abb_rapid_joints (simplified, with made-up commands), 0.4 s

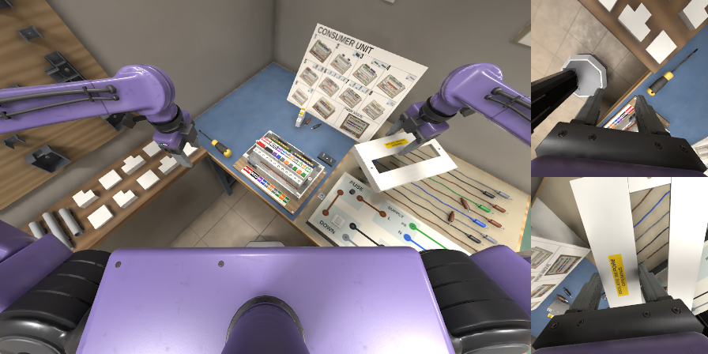R joints 150 79 29 108 -51 -100 -52, 458 -424 161, 6 1 -100, -96 -28 -6, 64. L joints 140 56 47 126 -41 -91 -17, 400 215 188, 0 0 -100, 98 -19 0, 57. Torso joints 774. Base. Head 0 64. Camera 112 -1 618, 44 0 -90, -1 -100 0
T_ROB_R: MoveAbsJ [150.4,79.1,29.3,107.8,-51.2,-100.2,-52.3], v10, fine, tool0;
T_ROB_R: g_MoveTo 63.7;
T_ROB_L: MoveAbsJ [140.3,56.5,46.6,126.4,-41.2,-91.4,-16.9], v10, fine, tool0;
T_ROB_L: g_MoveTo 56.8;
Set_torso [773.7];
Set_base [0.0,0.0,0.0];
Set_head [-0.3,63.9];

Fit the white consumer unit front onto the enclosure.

T_ROB_R: MoveAbsJ [144.2,59.9,32.8,115.2,-50.1,-83.4,-20.4], v300, fine, tool0;
T_ROB_R: g_MoveTo 53.7;
T_ROB_L: MoveAbsJ [140.3,56.7,46.5,126.5,-41.4,-91.4,-17.0], v10, fine, tool0;
Set_base [0.3,0.0,0.0];
